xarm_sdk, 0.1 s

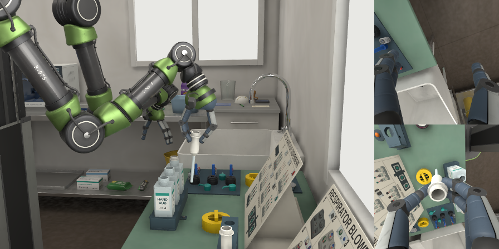R 498 60 315, -13 1 -99, -99 10 13, 17, tips 0 -18 145, 12 17 147, -12 16 146. L 231 626 165, 0 0 -100, -91 43 0, 126, tips 0 75 145, 12 -74 147, -12 -74 147. Base. Camera 667 -1071 592, -17 96 -20, 99 17 -2
right.set_servo_cartesian([497.7, 60.2, 315.4, 172.4, -0.2, -95.9])
right.set_gripper_position(116)
right.move_thumb(0.0, -17.5, 145.5)
right.move_index(11.5, 17.1, 146.8)
right.move_middle(-11.5, 16.3, 146.1)
left.set_servo_cartesian([231.2, 626.1, 164.9, 179.9, 0.1, -115.2])
left.set_gripper_position(850)
left.move_thumb(0.0, 75.2, 145.4)
left.move_index(11.5, -74.1, 146.5)
left.move_middle(-11.5, -74.1, 146.5)
base.move(0.0, 0.0, 0.0)

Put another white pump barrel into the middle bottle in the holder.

right.set_servo_cartesian([458.6, 132.7, 320.0, 169.7, 0.1, -94.6])
right.set_gripper_position(18)
right.move_thumb(0.0, -10.8, 143.5)
right.move_index(11.5, 10.1, 144.8)
right.move_middle(-11.5, 12.4, 144.7)
left.set_servo_cartesian([231.1, 626.3, 164.9, 179.9, 0.0, -115.2])
